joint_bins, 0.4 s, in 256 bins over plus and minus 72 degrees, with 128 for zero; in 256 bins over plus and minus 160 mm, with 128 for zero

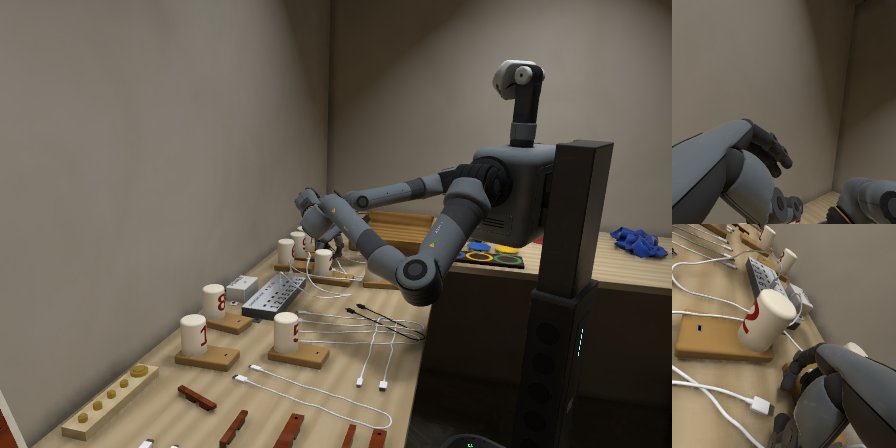R joints 68 19 -72 67 84 -45 -20, 621 118 32, 1 1 -100, 27 96 1, 14, tips 17 25 107, 26 67 109, 6 44 75, -13 40 67. L joints -5 50 9 120 110 -30 -3, 561 233 258, 32 -87 -37, -82 -7 -56, 34, tips 17 -22 123, 26 -72 125, 6 -72 125, -13 -40 66. Torso joints 695. Base. Camera -449 1367 607, 62 -74 -26, -76 -65 3

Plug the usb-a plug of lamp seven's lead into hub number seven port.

125 124 126 124 124 132 129 37 128 128 128 128 128 128 128 128 128 128 128 128 128 128 128 128 128 128 128 91 128 128 128 128 128 128 128 128 128 128 128 128 128 128 128 128
